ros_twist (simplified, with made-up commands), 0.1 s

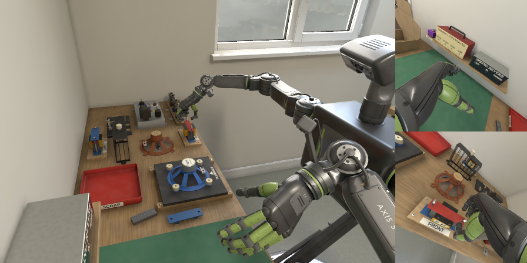R 381 -670 88, 2 2 -100, 100 0 2, 21, tips 17 22 107, 17 72 108, 6 44 79, -10 41 65, -22 39 59. L 499 170 322, 66 -51 -56, -61 -79 1, 96, tips 15 12 123, 21 -106 124, 4 -106 125, -13 -107 122, -28 -104 102. Base. Camera 671 495 698, -25 -84 -49, -96 28 2

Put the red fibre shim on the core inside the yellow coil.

right_twist: {linear: {x: 0.000, y: 0.003, z: 0.078}, angular: {x: -0.71, y: -0.47, z: -0.05}}
right_gripper: {position: 0.021}
right_thumb: {thumb_x: 0.000, thumb_y: 0.000, thumb_z: 0.000}
right_index: {index_x: 0.000, index_y: 0.000, index_z: 0.000}
right_middle: {middle_x: 0.006, middle_y: -0.004, middle_z: -0.018}
right_ring: {ring_x: 0.000, ring_y: -0.001, ring_z: 0.012}
right_little: {little_x: 0.000, little_y: 0.000, little_z: 0.000}
left_twist: {linear: {x: -0.002, y: 0.006, z: 0.000}, angular: {x: 0.00, y: 0.00, z: 0.00}}
left_gripper: {position: 0.096}
left_thumb: {thumb_x: 0.000, thumb_y: 0.000, thumb_z: 0.000}
left_index: {index_x: 0.000, index_y: 0.000, index_z: 0.000}
left_middle: {middle_x: 0.000, middle_y: 0.000, middle_z: 0.000}
left_ring: {ring_x: 0.000, ring_y: 0.000, ring_z: 0.000}
left_little: {little_x: 0.000, little_y: 0.000, little_z: 0.000}
cmd_vel: {linear: {x: 0.000, y: 0.000}, angular: {z: 0.00}}
